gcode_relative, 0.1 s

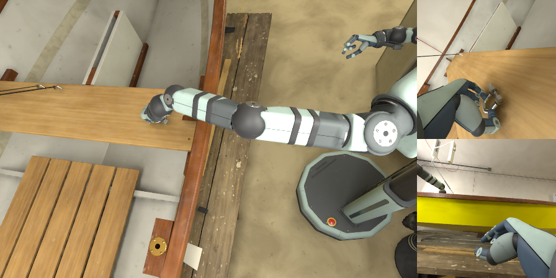R 401 -149 969, 2 90 -44, 77 26 58, 6, tips 12 26 104, 13 52 105, 5 37 62, -8 34 55. L 575 625 1099, -1 0 -100, -87 -50 0, 13, tips 14 -21 91, 14 -56 92, 6 -37 53, -9 -36 46. Camera 6 592 1917, 43 -8 -90, -56 -81 -19

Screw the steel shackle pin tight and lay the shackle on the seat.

T1 G91 G1 X0.0 Y0.0 Z0.0 A0.0 B0.0 C0.0 S5.9
T2 G91 G1 X0.0 Y0.0 Z0.0 A0.0 B0.0 C0.0 S0.0
